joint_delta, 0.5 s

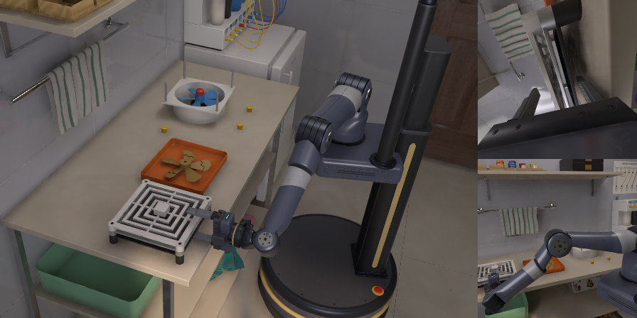R joints -66 91 32 87 -81 33, 535 512 57, 96 -27 -5, -5 0 -100, 76. Torso joints 502. Base. Camera 402 1614 1087, 1 -81 -58, -100 -6 7

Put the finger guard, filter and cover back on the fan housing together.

R525509478488523488500 B500500500
